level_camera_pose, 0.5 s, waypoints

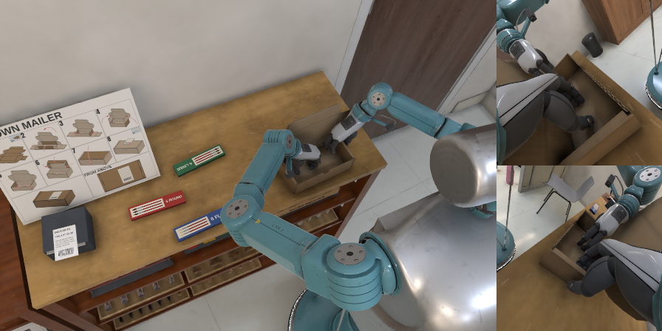R 331 1130 728, 2 100 1, -91 3 -41, 26, tips 15 27 124, 21 67 125, 4 68 125. L 217 1147 657, 0 100 0, -91 0 -40, 33, tips 19 -24 124, 21 -71 125, 4 -72 125. Base. Camera 1964, 3 87 50, 100 -3 0
R583782432502600501409503459026t500500500i500500500m500500500 L554787414500600500409500460033t500500500i500500500m500500500 B500500500

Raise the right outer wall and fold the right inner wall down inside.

R581784432506600503409507459028t500499500m500499499 L553789414499600500409499460036t496501501i499499500m500499501
